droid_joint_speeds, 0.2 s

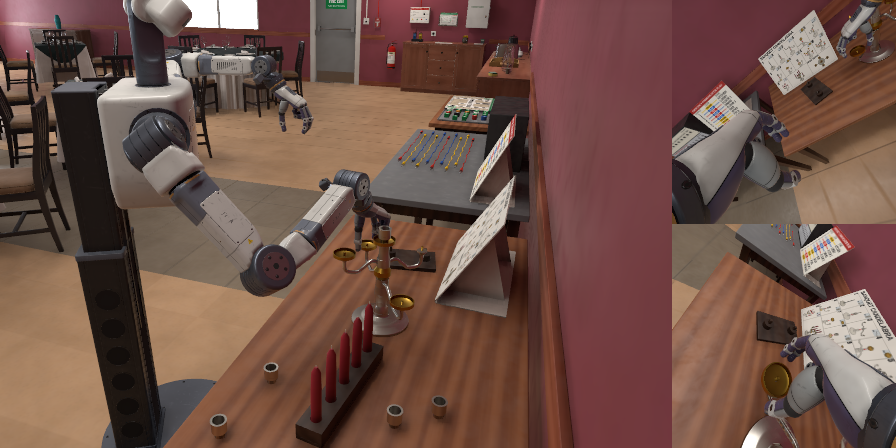R joints 38 21 -40 98 39 -76 4, 573 -57 160, 0 0 -100, 77 64 0, 74, tips 15 2 125, 24 91 126, 7 91 126, -10 41 63, -22 40 56. L joints 39 104 -32 120 106 -54 -4, 429 400 373, 0 0 -100, -91 42 0, 55, tips 15 -12 125, 24 -82 125, 6 -82 126, -10 -40 66, -21 -39 59. Torso joints 720. Base. Camera 223 -1291 769, 19 90 -40, 98 -20 2

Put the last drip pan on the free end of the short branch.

[0.15, 0.01, 0.07, 0.16, 0.07, -0.28, 0.13, 0.23, 0.000, 0.000, 0.000, 0.000, 0.000, 0.000, 0.000, -0.006, 0.000, 0.000, -0.003, 0.005, 0.001, 0.002, 0.005, 0.00, 0.00, 0.00, 0.00, 0.00, 0.00, 0.00, 0.42, 0.000, 0.000, 0.000, 0.000, 0.000, 0.000, 0.000, 0.000, 0.000, 0.000, 0.000, 0.000, 0.000, 0.000, 0.000, 0.000, 0.000, 0.000, 0.00]
